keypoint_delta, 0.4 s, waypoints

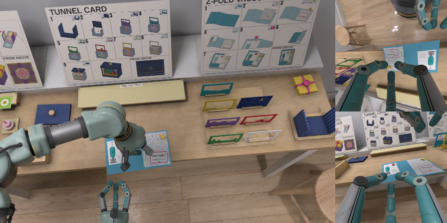R -176 1023 159, -6 18 98, 80 60 -6, 21, tips 0 -19 147, 16 9 146, -16 9 146. L -79 925 260, 30 95 -6, -85 23 -48, 18, tips 0 17 146, 15 -8 146, -15 -8 146. Base. Camera 1081, 0 92 39, 100 0 0

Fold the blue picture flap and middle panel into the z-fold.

R491569517461460489473456510t500501499i500500500m500500500 L447489530525494498510492528t500500500i500500500m500500500 B500500500
